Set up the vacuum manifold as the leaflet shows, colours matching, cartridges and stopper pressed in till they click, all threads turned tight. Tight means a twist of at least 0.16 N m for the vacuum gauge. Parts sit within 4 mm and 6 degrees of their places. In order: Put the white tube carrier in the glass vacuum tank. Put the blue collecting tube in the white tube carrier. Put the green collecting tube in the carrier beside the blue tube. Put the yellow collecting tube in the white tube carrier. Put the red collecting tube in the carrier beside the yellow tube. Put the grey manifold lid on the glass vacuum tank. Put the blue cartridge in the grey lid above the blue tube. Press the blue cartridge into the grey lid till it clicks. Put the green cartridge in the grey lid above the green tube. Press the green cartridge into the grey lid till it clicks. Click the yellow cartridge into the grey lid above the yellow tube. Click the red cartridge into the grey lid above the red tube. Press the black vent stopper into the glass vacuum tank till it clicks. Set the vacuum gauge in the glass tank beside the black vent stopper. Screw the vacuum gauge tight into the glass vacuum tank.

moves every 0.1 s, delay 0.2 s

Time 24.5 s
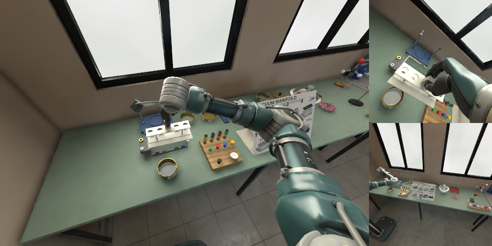C546 R480601359501600500469500595009t516534624i524559625m506558624r489543556l478542551e568573324 E488546

R488522542
R490528535
R494528521501501500500
R497522508
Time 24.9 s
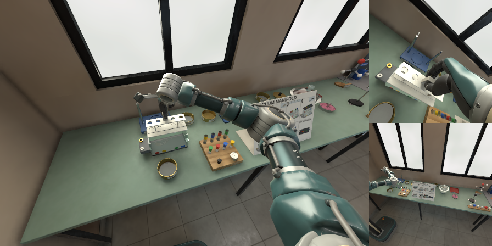C546 R475610377500600500470501595009t516534624i524559625m506558625r489543556l478542551e561576325 E488546

R499512500
R499503498501500501500
hold
hold
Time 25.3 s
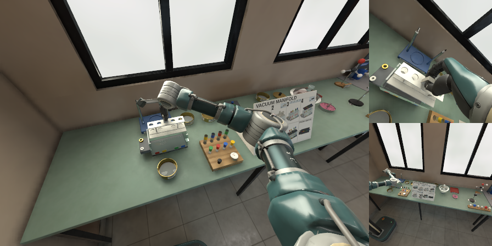C546 R475616379500600500470500595009t516534624i524559625m506558625r489543556l478542551e560579325 E488546

R499499499
hold
hold
hold
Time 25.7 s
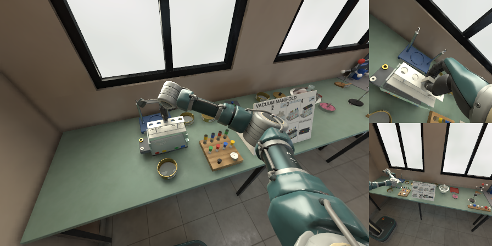C546 R475616379500600501470499595009t516534624i524559625m506558625r489543556l478542551e560579325 E488546

hold
R499503498499498500500
R499507498497496500500
R499506498
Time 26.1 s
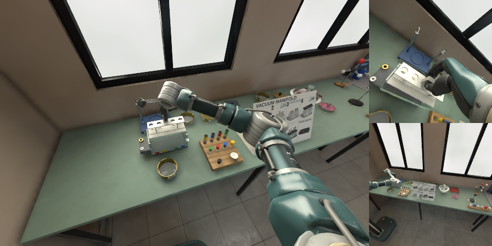C546 R475617379500600500469500595009t516534624i524559625m506558625r489543556l478542551e560579325 E488546

R499501499499499501500
hold
hold
hold
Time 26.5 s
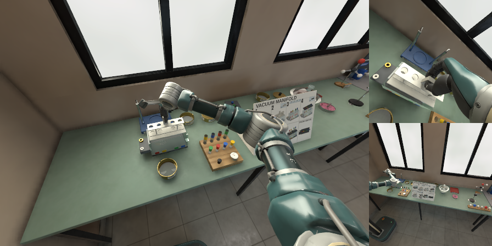C546 R475618379499600497467502594009t516534624i524558625m506558625r489543556l478542551e560580324 E488546

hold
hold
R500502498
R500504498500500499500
